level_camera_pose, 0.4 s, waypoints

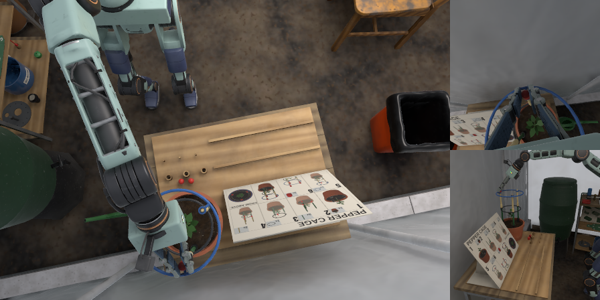R -97 689 -146, 19 75 -63, -96 0 -29, 19. Base. Camera 1097, 0 99 17, 100 0 0
R476672214519575437404500471019 B500500500

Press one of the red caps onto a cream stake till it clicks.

R476672214519575437404500471000
